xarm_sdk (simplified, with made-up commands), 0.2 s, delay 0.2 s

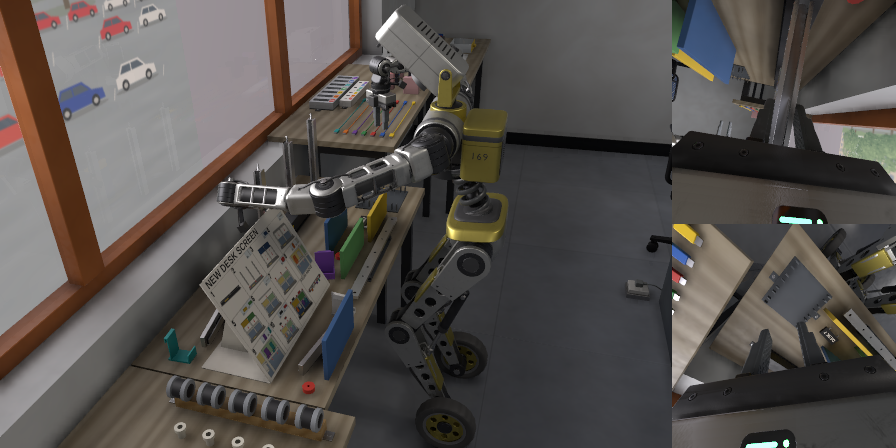R 319 -300 280, 0 0 -100, -81 59 0, 34. L 558 233 203, -1 -82 -57, 100 -1 0, 26. Base. Camera -208 1697 1055, 29 -82 -50, -95 -31 -4
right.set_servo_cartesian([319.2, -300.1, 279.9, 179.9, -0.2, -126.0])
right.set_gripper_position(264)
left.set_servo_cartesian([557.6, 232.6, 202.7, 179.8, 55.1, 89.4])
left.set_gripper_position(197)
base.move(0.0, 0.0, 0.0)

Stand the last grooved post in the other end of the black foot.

right.set_servo_cartesian([319.1, -299.9, 280.0, 179.9, -0.2, -126.0])
left.set_servo_cartesian([557.7, 232.2, 200.3, 179.8, 54.6, 89.3])
left.set_gripper_position(367)
base.move(-0.2, 0.1, 0.0)
